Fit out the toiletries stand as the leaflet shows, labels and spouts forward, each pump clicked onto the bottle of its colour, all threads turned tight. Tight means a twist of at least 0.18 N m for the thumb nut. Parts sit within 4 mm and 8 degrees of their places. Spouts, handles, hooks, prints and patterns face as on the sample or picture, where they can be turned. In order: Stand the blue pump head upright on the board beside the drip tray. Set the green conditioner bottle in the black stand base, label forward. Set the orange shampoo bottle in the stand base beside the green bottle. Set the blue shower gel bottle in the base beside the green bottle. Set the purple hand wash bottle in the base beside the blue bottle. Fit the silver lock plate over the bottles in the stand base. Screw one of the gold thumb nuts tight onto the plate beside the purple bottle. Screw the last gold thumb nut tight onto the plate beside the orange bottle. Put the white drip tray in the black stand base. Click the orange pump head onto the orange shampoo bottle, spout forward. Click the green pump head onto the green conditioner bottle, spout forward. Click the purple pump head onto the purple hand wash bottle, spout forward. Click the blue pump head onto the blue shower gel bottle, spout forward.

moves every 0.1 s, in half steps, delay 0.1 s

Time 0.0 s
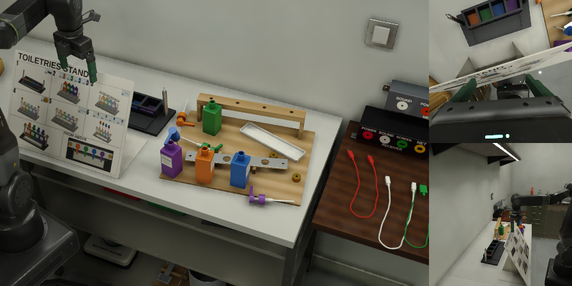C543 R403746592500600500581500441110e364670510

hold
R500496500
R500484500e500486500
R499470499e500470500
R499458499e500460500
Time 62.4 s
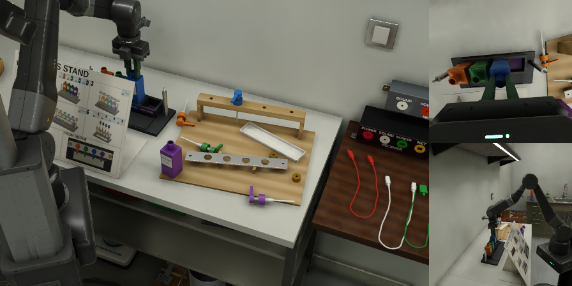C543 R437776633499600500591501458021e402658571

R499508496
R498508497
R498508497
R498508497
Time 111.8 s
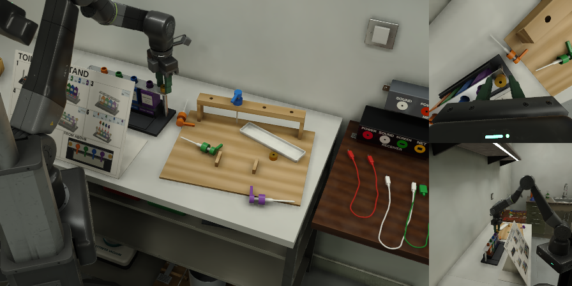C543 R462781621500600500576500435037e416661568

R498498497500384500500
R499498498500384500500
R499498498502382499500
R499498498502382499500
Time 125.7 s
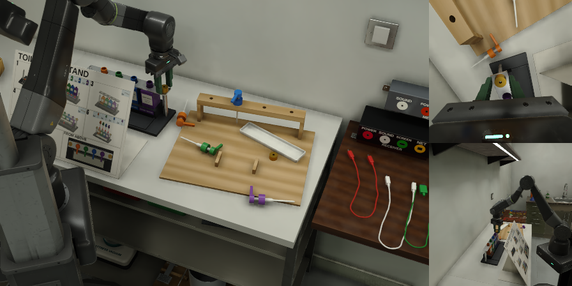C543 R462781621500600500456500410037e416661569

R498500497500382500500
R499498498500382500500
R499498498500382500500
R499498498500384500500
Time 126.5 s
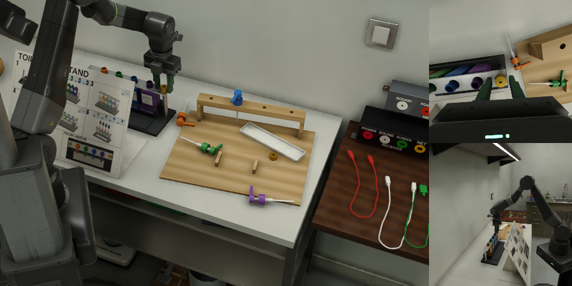C543 R462781621500600501596500474037e416661569

R498498497499384498500
R498498497500382500500
R499498498500382500500
R499498498500382500500
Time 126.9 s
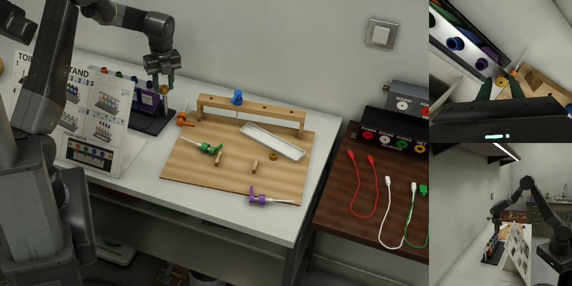C543 R462781621500600500582500557037e416661569

R499498498500382500500
R499498498502384499500
R499498498502384499500
R498498497500382500500
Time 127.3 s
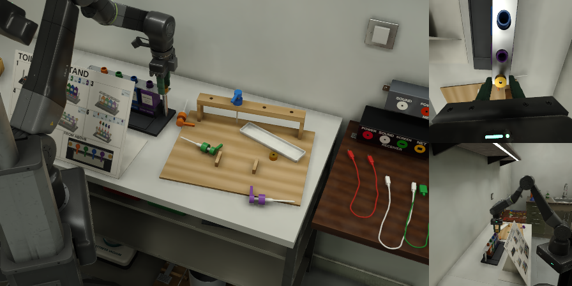C543 R462781621500600500508500600037e416661569

R498498497500386500484
R499498498500406500500
R499498498500430500500
R499500498500460500500
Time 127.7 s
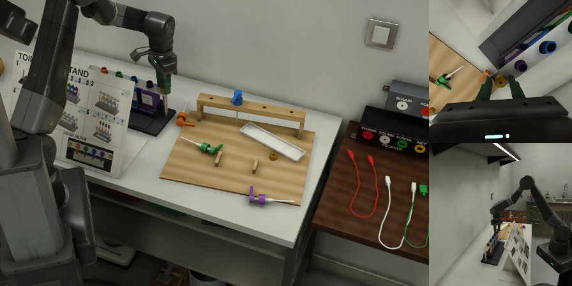C543 R462781621500600500437500578037e416661569

hold
hold
hold
R499498498500500500497
R499498498500500500497
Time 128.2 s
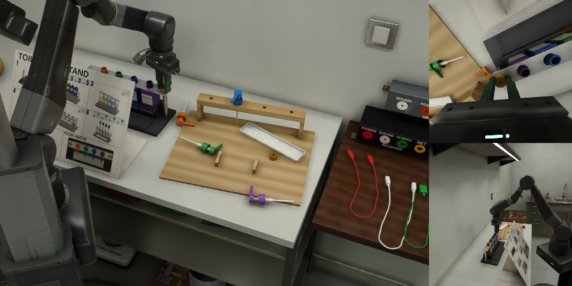C543 R462781621500600500428500570024e416661569

R499498498502500499497
hold
hold
R498498497500526500500
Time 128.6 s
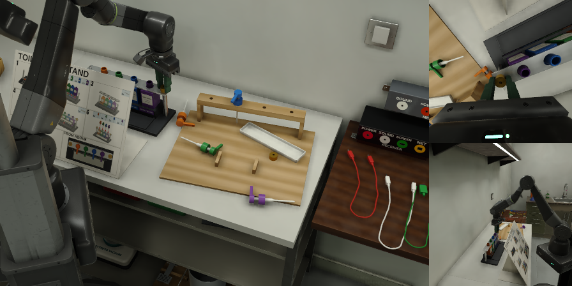C543 R462781621500600500428500570024e416661569

R498498497500554500500
R498498497500580500500
R498498497500598500500
R498498497500606500500
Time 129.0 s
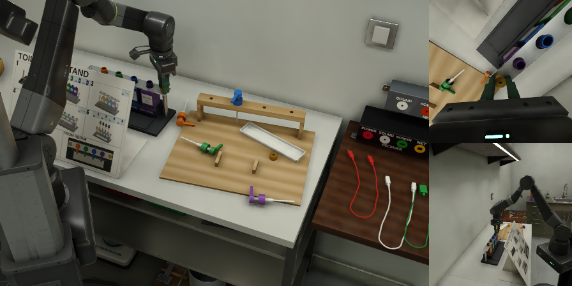C543 R462781621500600500476500597024e416661569

R498498497500610500500
R498498497500610500500
R498498497500604500500
R498498497500578500500
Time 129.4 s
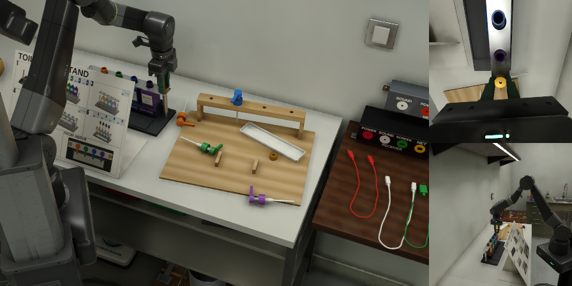C543 R462781621500600500553500585024e416661569

R498498497500552500500
R498498497500540500500
R498498497500536500500
R498498497500536500500
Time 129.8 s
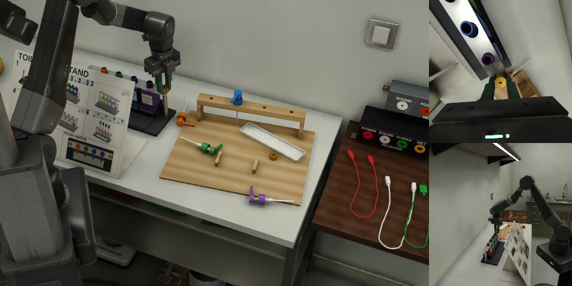C543 R462781621500600500579500562024e416661569

R498498497500540500500
R498498497500566500500
R498498497500592500500
R498498497500606500500
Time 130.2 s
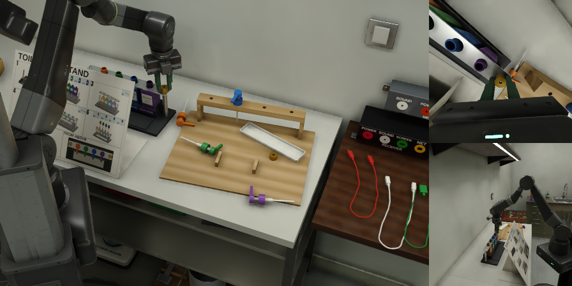C543 R462781621500600500598500518024e416661569

R498498497500604500500
R498498497500578500500
R498498497500552500500
R498498497500540500500
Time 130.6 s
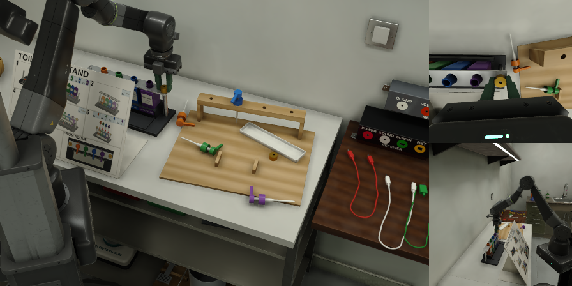C543 R462781621500600500591500459024e416661569

R498498497500536500500
R498498497500536500500
R498498497500540500500
R498498497500566500500
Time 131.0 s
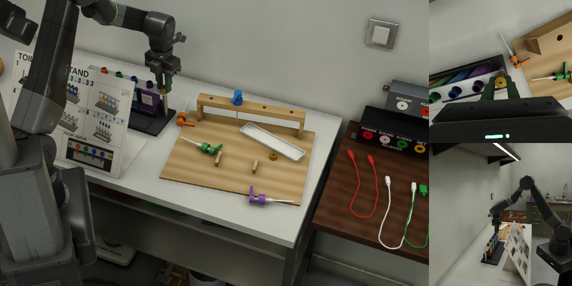C543 R462781621500600500576500435024e416661569

R498498497500592500500
R498498497500606500500
R498498497500604500500
R499498498500468500500
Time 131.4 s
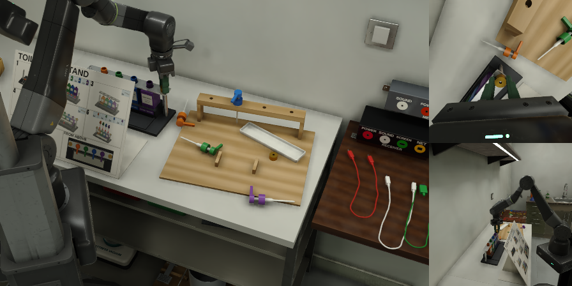C543 R462781621500600500514500401026e416661569

hold
hold
R499498498500494500495
hold
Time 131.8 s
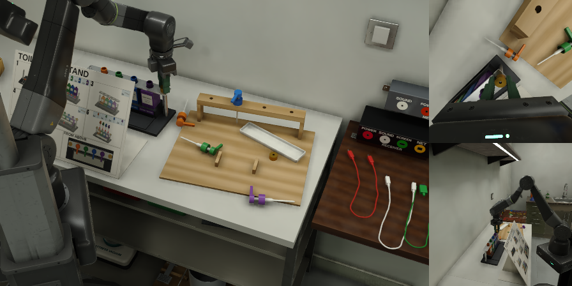C543 R462781621500600500545500410025e416661569

R498498497500500500490
R498498497500502500500
R498498497500506500500
R499498498500510500500
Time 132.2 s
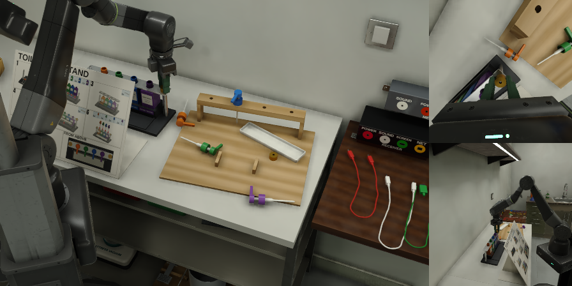C543 R462781621500600500543500410024e416661569

R499498498500510500500
hold
hold
hold
R499498498500504500500
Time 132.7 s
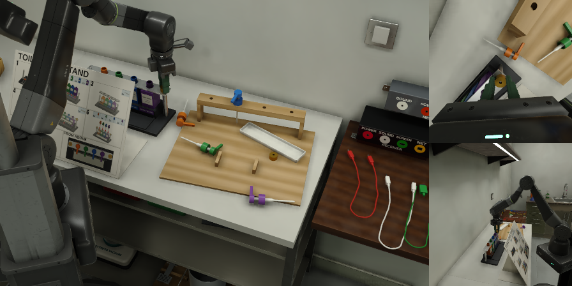C543 R462781621500600500539500408024e416661569

R499498498500510500500
R499498498502514499500
R498498497502516499500
R498498497500512500500
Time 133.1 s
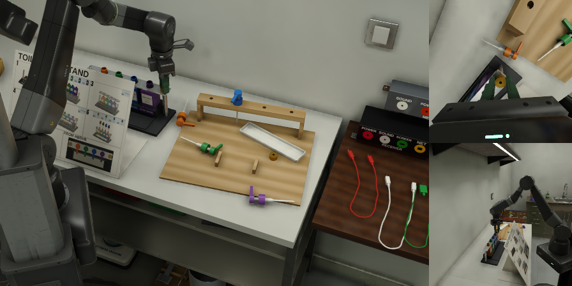C543 R462781621500600500532500405023e416661569

hold
R498498497500506500500
hold
hold
R498498497500504500516
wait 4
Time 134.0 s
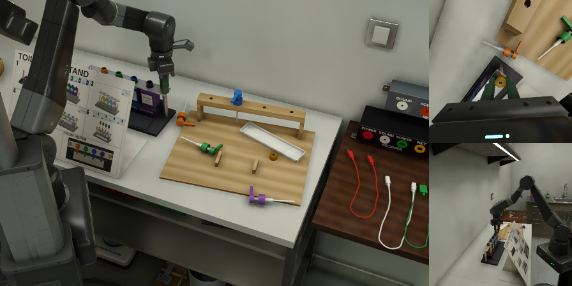C543 R462781621500600500531500405023e416661569

hold
R499498498500504500500
hold
R499492498
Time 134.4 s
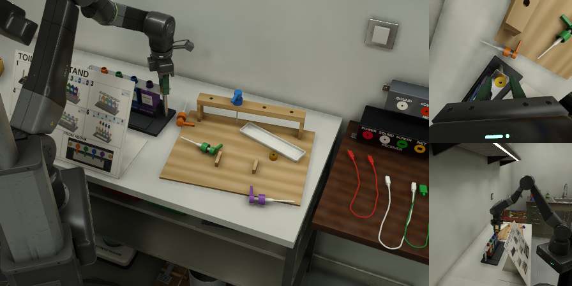C543 R462781621500600500529500404039e416661569

R498482497
R499464498
R499444498
R510446486500496500500
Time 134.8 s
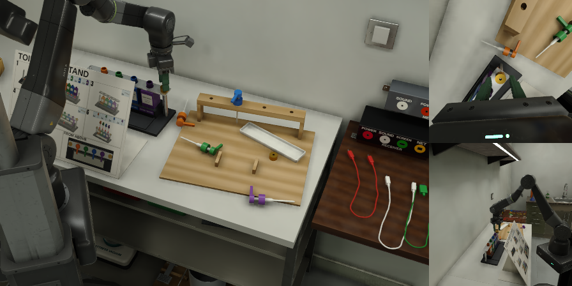C543 R462774621500600500529500404039e414658566

R531468464500492500500
R552498445500488500500
R563526433500484500500
R568540429500482500500
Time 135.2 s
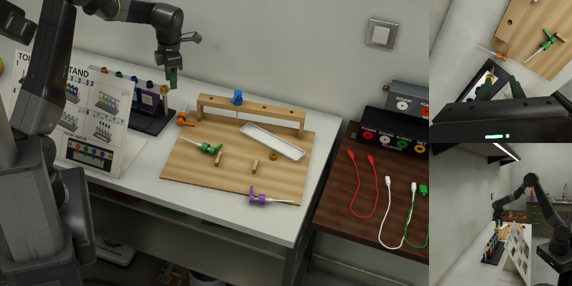C543 R473773611500600500537500407039e419657561

R573544430500482500500
R579540434499482498500
R582536436499482498500
R587532443499482498500
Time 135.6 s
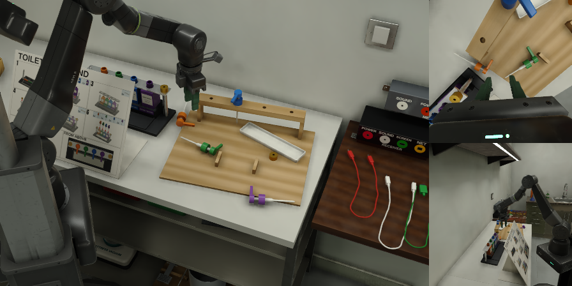C543 R490782596500600500550500413039e431662559

R590530448500480500500
R594526453500480500500
R597524453501482497500
R595524455501482497500
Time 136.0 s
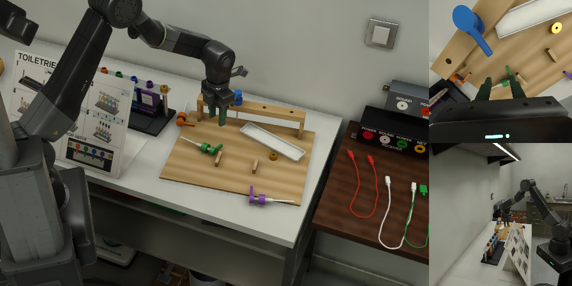C543 R511788586500600500562500421039e445670556

R595524455500482500500
R598524455500482500500
R598524455499482498500
R590520458499482498500
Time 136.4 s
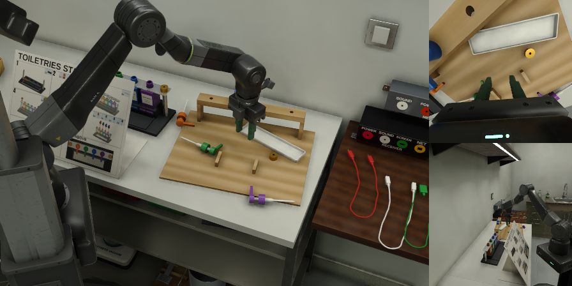C543 R532794576499600500572500431039e459682553

R577518464501484497500
R561514473502488499500
R542510481500492500500
R525506487499496498500
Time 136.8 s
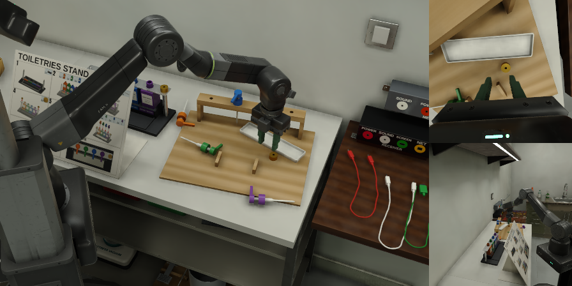C543 R546797570499600500579501438039e468692550

R512502492499498498500
R503500498
hold
hold
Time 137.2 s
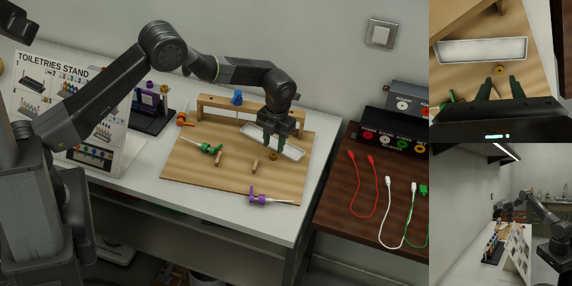C543 R548798569500600500579500439039e469694550

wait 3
R499498498
R500500500
R501508504502498499500
R503518508502496499500
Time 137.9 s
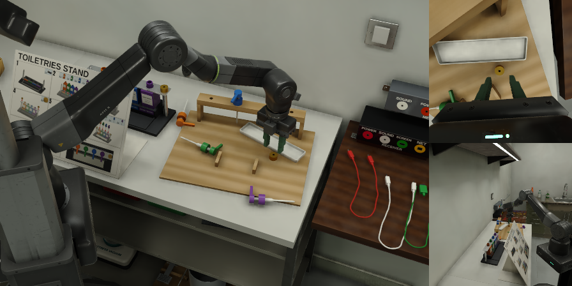C543 R549799569500600500579500439039e469694550

R503532508
R503544508500498500500
R501540504
R498528501500500500496
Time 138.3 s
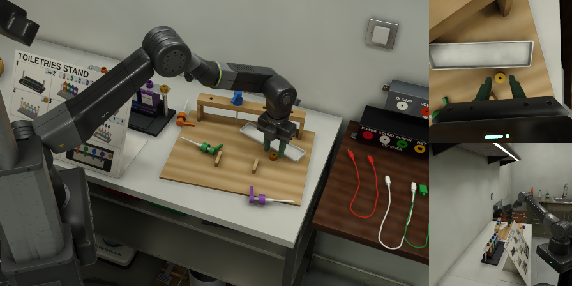C543 R549807571500600500581500441039e472700551

R497514499
R499506498
R499502498
hold
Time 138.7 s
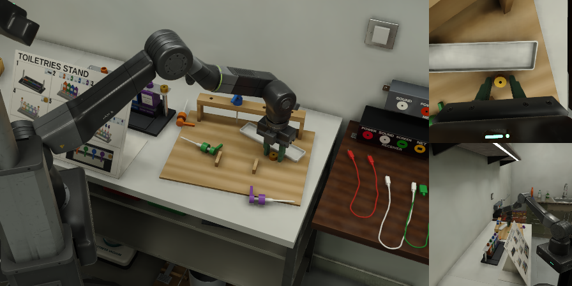C543 R550809571500600500580500441035e472702552

R498498501500500500496
hold
R497498499500500500496
hold
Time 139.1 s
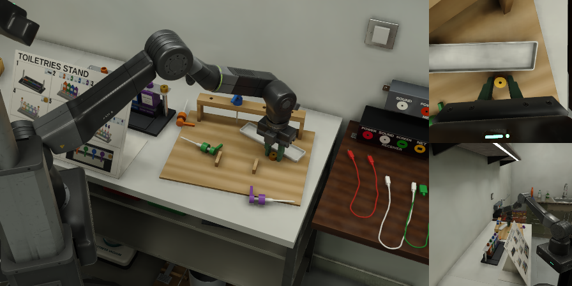C543 R549809571500600500580500441027e472702552

R499498498500500500496
hold
R497500499500500500496
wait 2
R498488501
